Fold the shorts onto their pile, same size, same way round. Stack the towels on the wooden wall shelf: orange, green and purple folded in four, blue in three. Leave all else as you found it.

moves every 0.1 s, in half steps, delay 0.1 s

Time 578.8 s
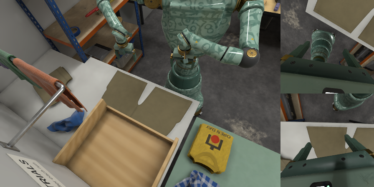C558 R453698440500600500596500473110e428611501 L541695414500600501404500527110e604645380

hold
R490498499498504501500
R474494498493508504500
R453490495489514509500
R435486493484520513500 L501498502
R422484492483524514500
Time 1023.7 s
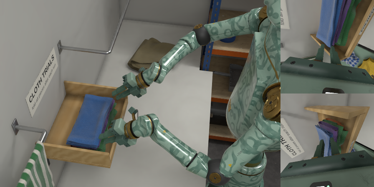C547 R475790515418557493557582505020e571749571 L466790459419557515556582489020e570775413

hold
hold
R513492501500500500506 L512492497500500500507
R525484502500500500520 L523484494500500500520
R542478504 L539476493
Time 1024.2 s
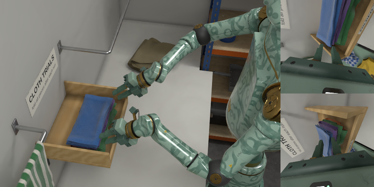C547 R476789515418557493557582505039e571749572 L468789458419557515556582489040e571775412

R553472506500500500514e518498539 L549472490500500500514
R560470508 L553470489
R560472508500500500516 L553470489500500500516
R557474507500500498500 L553472489
R558472509500500498516 L553474487500500500516
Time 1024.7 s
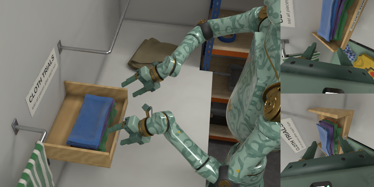C547 R490782517418557493557582505070e576750581 L480782456419557515556582489070e577778408

R560472508 L551474488
R560474508500500500516 L551474490500500498516
R560476508 L551474490
R558476509500500500508 L547476491500500500508
R548482505 L539482493
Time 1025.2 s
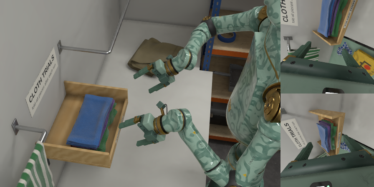C547 R505775519418557493557582505110e582751588 L494775453420558515557582489110e585780404

R534486504 L529488493
R517492502 L516494496
hold
hold
hold
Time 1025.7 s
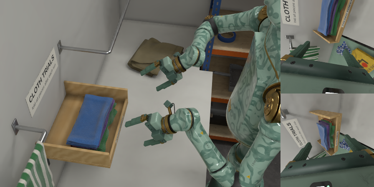C547 R511773520418557493557582505110e585751591 L499773452419557515556582489110e588781403

R502500500
hold
hold
R502500500
hold
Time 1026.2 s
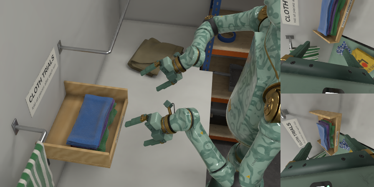C547 R511773520418557493557582505110e585752591 L499773452420557515556582489110e588781403

hold
hold
hold
hold
hold
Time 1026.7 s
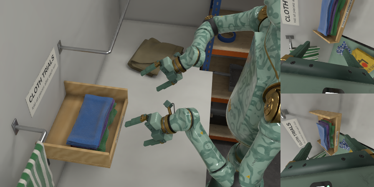C547 R512773520418557493557582505110e585752591 L499773452420557515556582489110e588781403

done
